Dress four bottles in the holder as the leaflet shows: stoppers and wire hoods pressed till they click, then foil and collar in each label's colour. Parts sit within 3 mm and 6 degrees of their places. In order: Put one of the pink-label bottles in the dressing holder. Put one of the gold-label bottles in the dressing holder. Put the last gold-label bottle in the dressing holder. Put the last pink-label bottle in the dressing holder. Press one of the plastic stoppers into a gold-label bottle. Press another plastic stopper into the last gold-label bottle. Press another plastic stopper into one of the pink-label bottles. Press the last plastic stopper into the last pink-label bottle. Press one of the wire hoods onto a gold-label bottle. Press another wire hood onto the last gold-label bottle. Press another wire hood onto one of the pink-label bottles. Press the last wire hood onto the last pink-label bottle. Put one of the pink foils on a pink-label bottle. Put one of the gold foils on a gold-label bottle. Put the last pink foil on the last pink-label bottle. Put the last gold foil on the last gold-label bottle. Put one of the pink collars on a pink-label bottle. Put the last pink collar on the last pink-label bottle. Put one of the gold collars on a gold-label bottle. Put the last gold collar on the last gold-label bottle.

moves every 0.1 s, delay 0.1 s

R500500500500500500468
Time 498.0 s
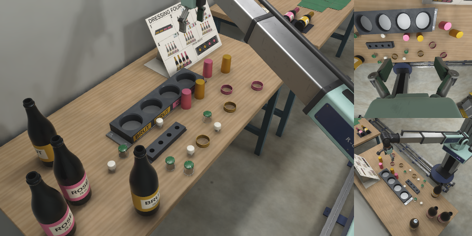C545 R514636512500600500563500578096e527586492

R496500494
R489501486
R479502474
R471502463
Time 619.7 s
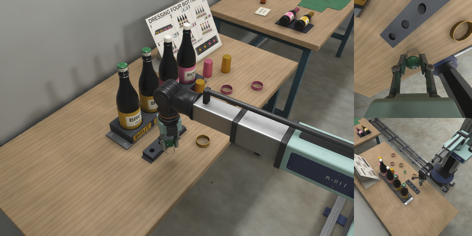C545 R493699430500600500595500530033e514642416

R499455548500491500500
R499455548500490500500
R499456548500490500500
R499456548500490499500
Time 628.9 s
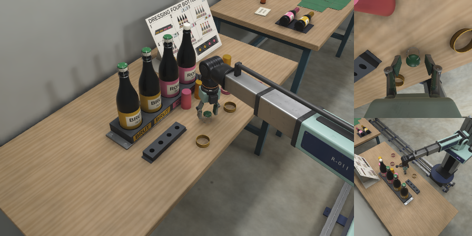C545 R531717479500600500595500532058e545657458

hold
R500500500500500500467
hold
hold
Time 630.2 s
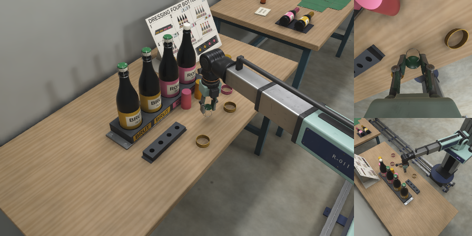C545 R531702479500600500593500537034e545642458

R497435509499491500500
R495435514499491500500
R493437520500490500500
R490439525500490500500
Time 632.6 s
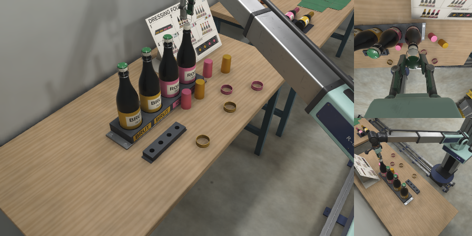C545 R510635535500600500562500578034e522584515

hold
R500508500
R501517500
R501525500
R501528500500500501500
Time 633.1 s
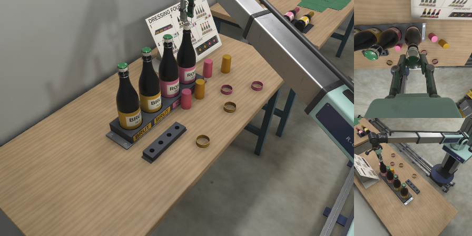C545 R510639535500600500562500578034e523588515

R500527500
R500525500
R500521500
R500517500
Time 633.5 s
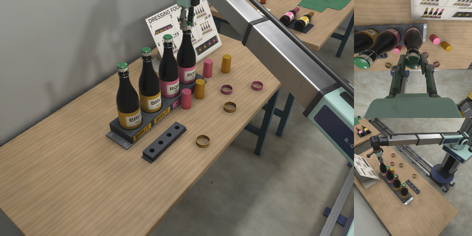C545 R511648535500600500562500578034e523596514

R500513500
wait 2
R500508500
R500504500
R500500500
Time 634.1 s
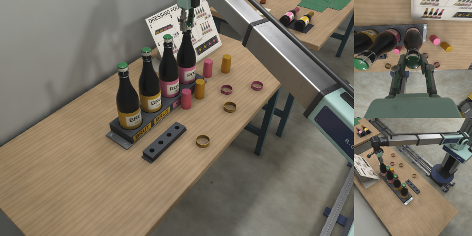C545 R511648535499600500562500578034e523596514

R500497500
hold
hold
R500497500500500500518
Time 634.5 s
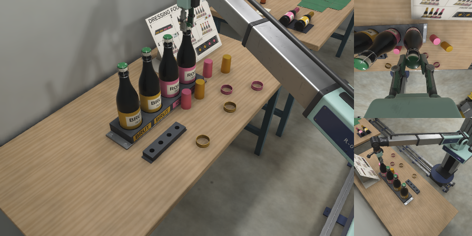C545 R511648535500600500562500578034e523596514

hold
hold
hold
hold
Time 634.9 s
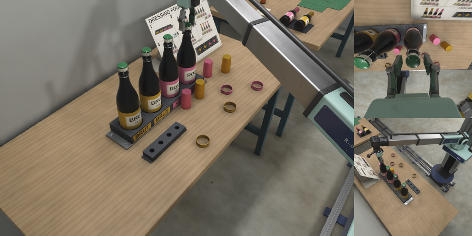C545 R511647535500600500562500578052e523595514

hold
R500489500500500500512
R501477501
R505466504
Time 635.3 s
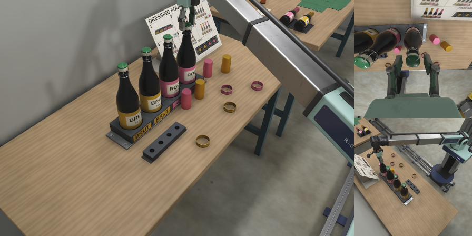C545 R511644535500600500562500578053e523592514

R511465508
R521477517
R530492524
R538510532
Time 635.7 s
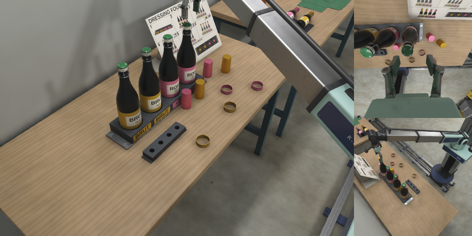C545 R517635540500600500562500578064e529584519

R542521535
R542532534
R539541531
R531549525
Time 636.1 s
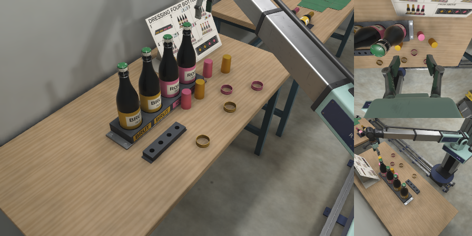C545 R531644552499600500562501578064e541593530

R524556519
R514561511
R507564506
R503565502
